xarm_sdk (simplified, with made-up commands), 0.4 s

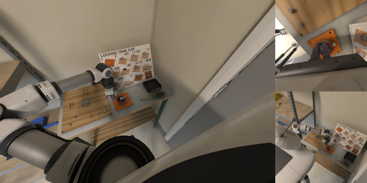R 656 -33 881, 0 0 -100, 97 -24 0, 10. Base. Camera 240 -32 1390, 59 -27 -76, -41 -91 0
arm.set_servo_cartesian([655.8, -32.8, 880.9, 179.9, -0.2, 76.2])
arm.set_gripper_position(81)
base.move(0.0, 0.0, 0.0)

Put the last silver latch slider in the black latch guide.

arm.set_servo_cartesian([652.4, -55.1, 874.5, 179.8, -0.2, 88.4])
arm.set_gripper_position(0)
